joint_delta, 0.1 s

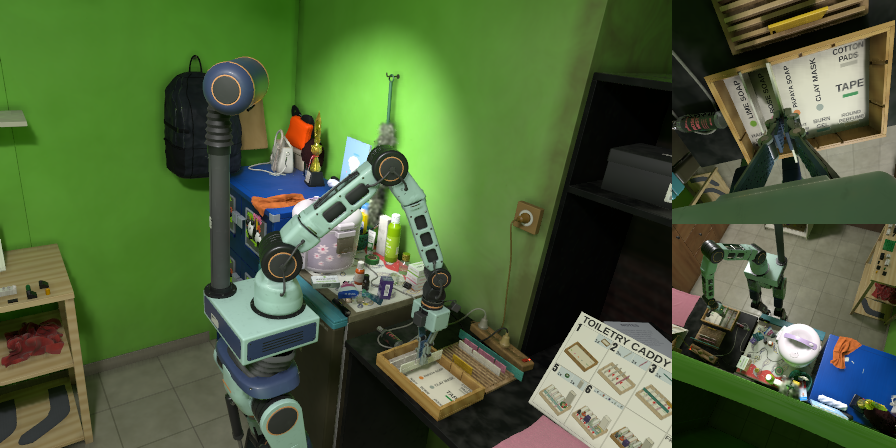R joints 22 41 -5 115 7 25 -31, 423 -189 4, -1 0 -100, 0 -100 0, 3. Torso joints 442. Base. Camera -542 -1033 920, 54 75 -38, 83 -55 8

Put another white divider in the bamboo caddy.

R502515503498501487499497 B500500500
